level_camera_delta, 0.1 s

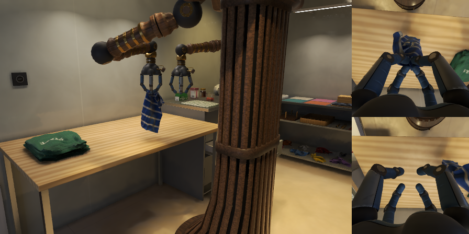R 35 211 1758, -1 100 1, -100 -1 -3, 54, tips 0 -37 179, 37 0 179, 0 37 179, -37 0 179. L -159 195 1608, -1 100 1, 8 1 -100, 8, tips 0 16 174, 15 1 173, 0 -12 172, -15 0 173. Base. Camera 1319, 0 22 98, 100 0 0

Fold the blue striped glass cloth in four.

R502504508501500501500t500500501i500500501m500500500r500500500 L493500516502486500492t500479486i469499477m500529478r531500478 B500500500
